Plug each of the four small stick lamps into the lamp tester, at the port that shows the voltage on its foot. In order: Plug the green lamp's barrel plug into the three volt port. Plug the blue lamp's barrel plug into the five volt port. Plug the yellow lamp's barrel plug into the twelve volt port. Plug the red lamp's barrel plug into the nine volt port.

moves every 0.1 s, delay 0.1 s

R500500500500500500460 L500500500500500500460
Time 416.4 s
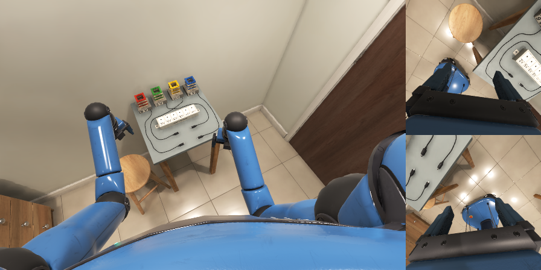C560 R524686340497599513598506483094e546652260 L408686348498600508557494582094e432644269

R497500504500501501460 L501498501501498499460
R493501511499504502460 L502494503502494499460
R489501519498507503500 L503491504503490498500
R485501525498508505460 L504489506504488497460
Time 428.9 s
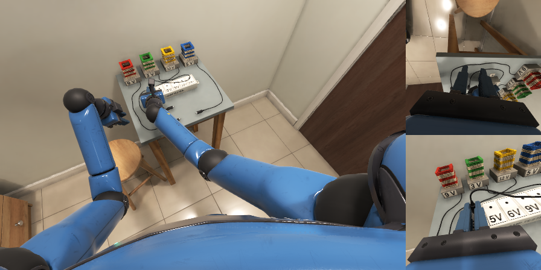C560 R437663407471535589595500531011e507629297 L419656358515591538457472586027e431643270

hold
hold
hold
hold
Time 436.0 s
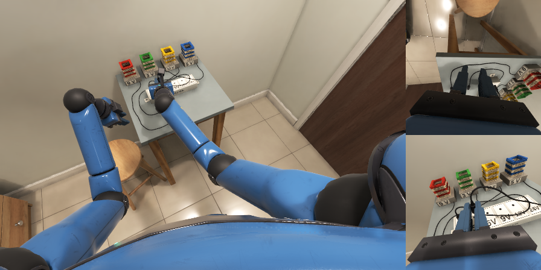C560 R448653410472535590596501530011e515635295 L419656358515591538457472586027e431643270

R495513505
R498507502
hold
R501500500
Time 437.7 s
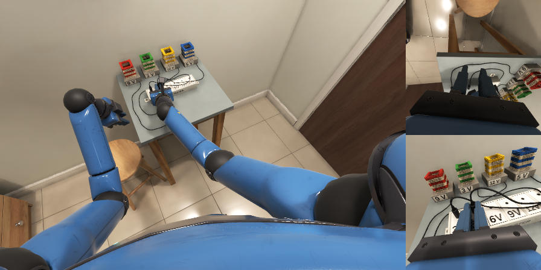C560 R446663412470531590595500531011e512632298 L419656358515591538457472586027e430643271

R501499500
R501498500
hold
R500498500
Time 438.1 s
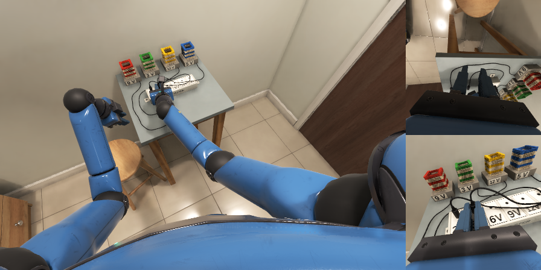C560 R446662411471533590595500531011e513632296 L419656358515591538457472586027e431643270

hold
R500498500500500500515
R500499500
R501501500501500500500
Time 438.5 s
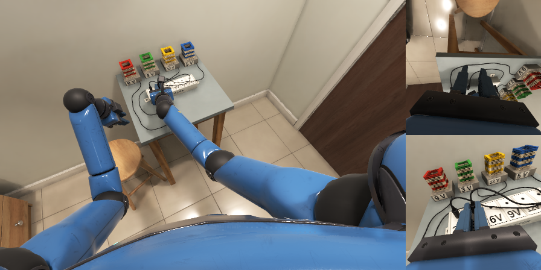C560 R446662411471534590595500531011e513632297 L419656358515591538457472586027e431643270

hold
hold
hold
hold
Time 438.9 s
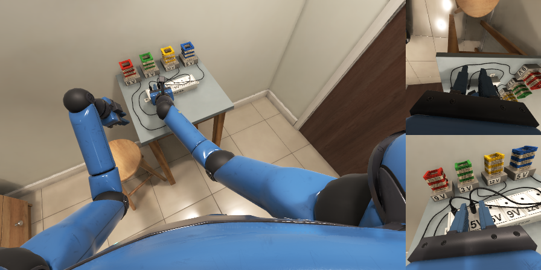C560 R446663412471533590595500531026e513632297 L419656358515591538457472586027e431643270

hold
R503496492
R506493484499501500500 L501500500
R511490481495504502500 L505500502
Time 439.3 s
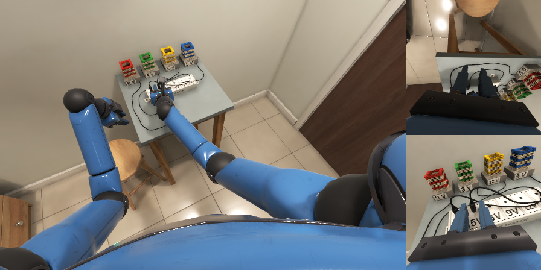C560 R447662409471533590595500531026e514633295 L419656358515591538457472586027e431643270

R517487480489507504500 L509501505499500499500
R527486482484511505500 L513502509
R536486484480514506500 L517503511499500499500
R543488488480513507500 L520503513499500499500
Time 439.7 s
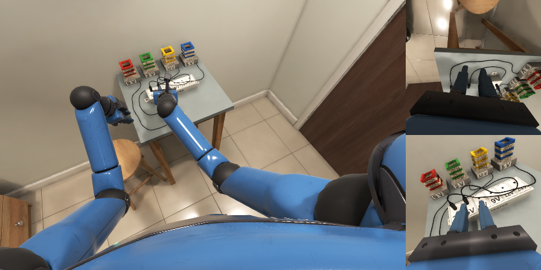C560 R457656401480548585598511517026e518639290 L424657361516592537456473586027e432643272

R547490493482512506500 L523504515499500498500
R550493497483512505500 L526504517498500498500
R550494500484511505500 L528504518498501498500
R550495502486510505500 L529505519499501498500
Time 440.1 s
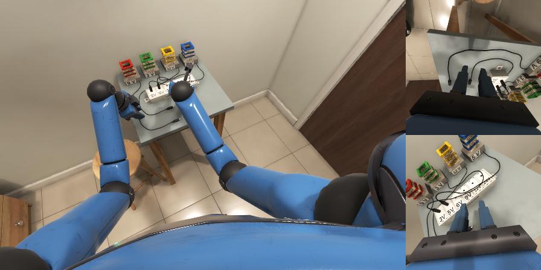C560 R478652398489568572597522495026e523640291 L434659368519592534456477587027e435641276

R551496503487509504500 L529505519499500498500
R551498503487509504500 L528504518498500498500
R550498504487509504500 L527504518498501498500
R548499504487509504500 L524504516499501498500
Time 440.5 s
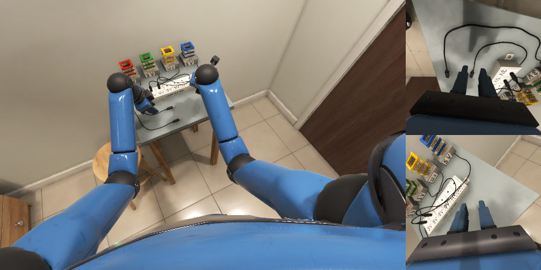C560 R500651398492581559594526477026e530639296 L447661376522593531456481588027e439637283

R545501503487509504500 L521503514499500498500
R538501502489508503500 L518502512
R531501501491506502500 L515502509500500499500
R524501500494504501500 L512502507
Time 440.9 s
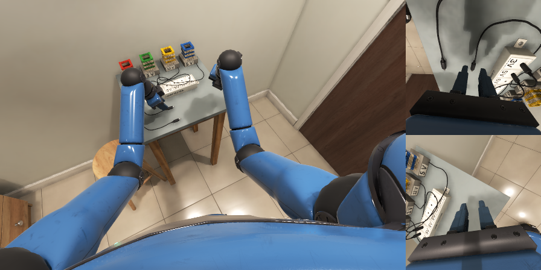C560 R518651399493589544588526461026e537636303 L456663382524593530456483588027e442633288

R517501499497502501500 L509501505499500499500
R509501499 L504500503
hold
hold
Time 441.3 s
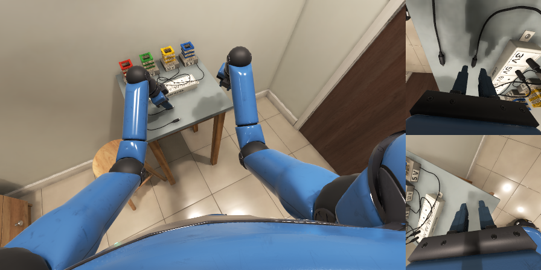C560 R525652399493591540587525457026e540635305 L459664384525593529456485588027e444631291

hold
hold
L501507502499501499500
L501515504497501498500
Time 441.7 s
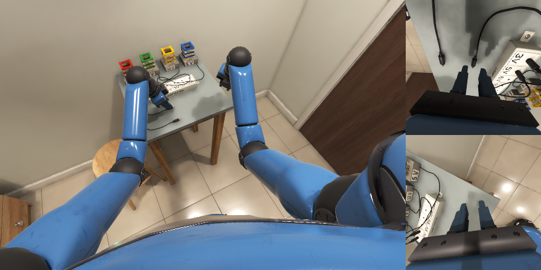C560 R525652399493591541587525457026e540635306 L459664385525593528456485588027e444631291

L500518504496501498500
L500518504496500498500
L500514502498500499500
L500509500
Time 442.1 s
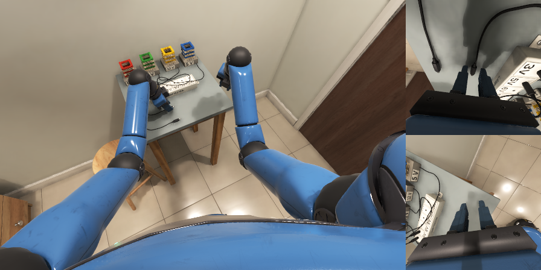C560 R525652399493591541587525457026e540635305 L460672386528593523456491590027e443629293

L500504499
L500501500
L500501500500500500474
hold
hold
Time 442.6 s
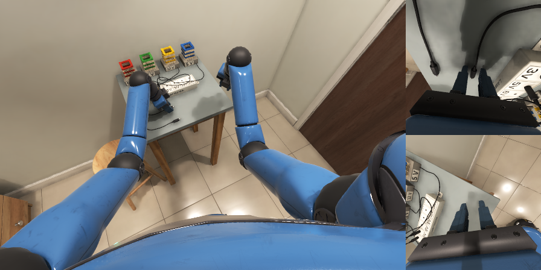C560 R525652400493591541587525457026e540635306 L460674386528593523457491590027e443629294

hold
hold
hold
hold
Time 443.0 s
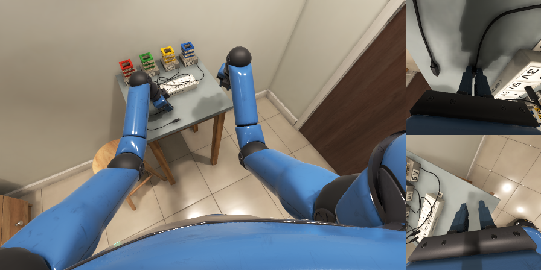C560 R525652399493591541587525457026e540635306 L460674386528593523457491590012e443629294

hold
L500491501
L499480503501501502500
L499470505502504505500
L499464507503507508500
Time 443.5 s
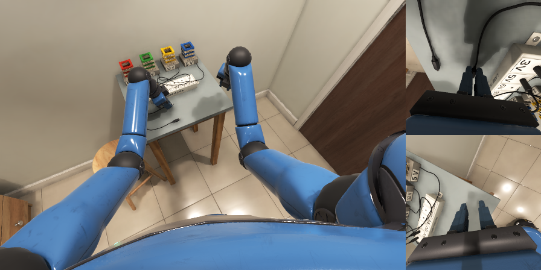C560 R525652399493591541587525457026e540635305 L459668387526594523458489590011e443628294

L499457510506511513500
L500452513508514517500
L501452516509516520500
L502455518509518522500
